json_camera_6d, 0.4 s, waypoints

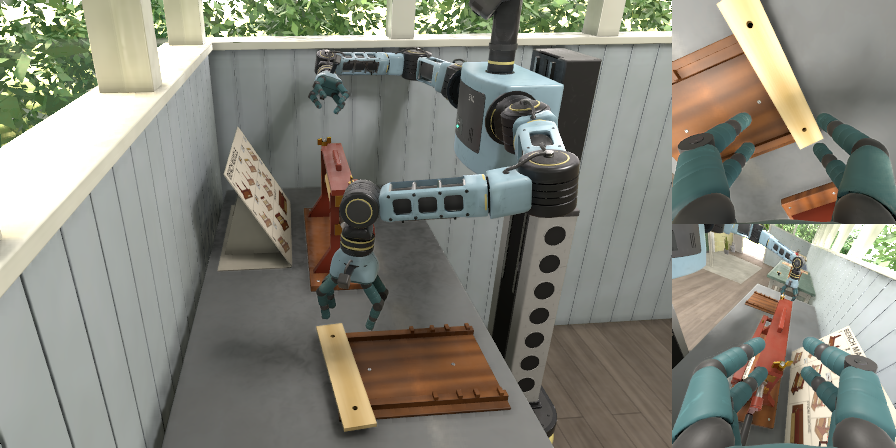R -17 -354 1540, 7 72 -69, -92 -22 -33, 38, tips 18 -27 131, 19 27 131, -19 27 131, -19 -27 131. L 27 165 986, -7 90 43, -96 -18 23, 67, tips 19 41 131, 19 -42 131, -19 -42 131, -19 42 131. Base. Camera 705, 0 -90 -44
{"right": {"position": [-0.017, -0.354, 1.540], "rotation": [0.391, -0.655, -0.647, -0.917, -0.221, -0.331], "gripper": 0.038, "thumb": [0.018, -0.027, 0.131], "index": [0.019, 0.027, 0.131], "middle": [-0.019, 0.027, 0.131], "ring": [-0.019, -0.027, 0.131]}, "left": {"position": [0.027, 0.165, 0.986], "rotation": [-0.285, 0.391, -0.875, -0.956, -0.182, 0.230], "gripper": 0.067, "thumb": [0.019, 0.041, 0.131], "index": [0.019, -0.042, 0.131], "middle": [-0.019, -0.042, 0.131], "ring": [-0.019, 0.042, 0.131]}, "base": [0.000, 0.000, 0.000]}

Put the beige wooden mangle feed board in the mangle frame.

{"right": {"position": [-0.017, -0.345, 1.542], "rotation": [0.700, -0.331, -0.632, -0.711, -0.244, -0.660], "gripper": 0.037, "thumb": [0.019, -0.027, 0.131], "index": [0.019, 0.027, 0.131], "middle": [-0.019, 0.027, 0.131], "ring": [-0.019, -0.027, 0.131]}, "left": {"position": [0.015, 0.225, 0.971], "rotation": [0.179, 0.427, -0.886, -0.980, -0.004, -0.200], "gripper": 0.068, "thumb": [0.019, 0.042, 0.131], "index": [0.019, -0.042, 0.131], "middle": [-0.019, -0.042, 0.131], "ring": [-0.019, 0.042, 0.131]}, "base": [0.000, 0.000, 0.000]}
